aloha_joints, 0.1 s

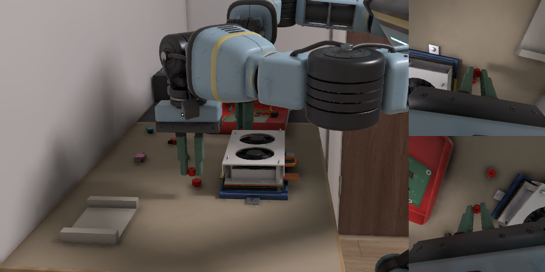R joints 130 28 -99 103 -85 83 44, 493 -94 52, 0 0 -100, -52 86 0, 16. L joints 120 29 -85 80 87 -93 -46, 599 172 59, 0 0 -100, 99 -12 0, 16. Torso joints 326. Base. Camera 537 1070 409, 4 -95 -31, -100 -3 -4
[2.101, 0.515, -1.489, 1.403, 1.527, -1.632, -0.810, 0.15, 2.267, 0.484, -1.728, 1.805, -1.486, 1.452, 0.763, 0.15, 0.326, 0.000, 0.000, 0.000]

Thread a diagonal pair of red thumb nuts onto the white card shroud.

[2.178, 0.537, -1.472, 1.456, 1.591, -1.697, -0.530, 0.08, 2.322, 0.474, -1.691, 1.781, -1.413, 1.506, 0.424, 0.08, 0.327, 0.000, 0.000, 0.000]
